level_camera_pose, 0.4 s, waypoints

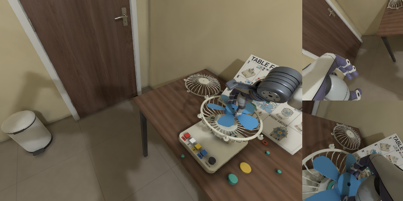R 330 428 406, 1 100 0, 18 -1 98, 47, tips 15 13 124, 24 75 126, 7 76 125, -10 43 56, -22 41 51. L -403 212 223, 1 100 0, -18 0 -98, 26, tips 15 -26 124, 24 -67 126, 6 -67 125, -10 -40 66, -22 -39 59. Base. Head 10 44. Camera 638, 0 69 72, 100 0 0
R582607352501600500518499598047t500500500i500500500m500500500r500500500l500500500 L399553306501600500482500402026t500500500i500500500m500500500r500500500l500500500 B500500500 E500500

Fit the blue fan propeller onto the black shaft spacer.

R582612352501600501518499598032t501515498i499491499m500493499 L399553306501600500482500402027
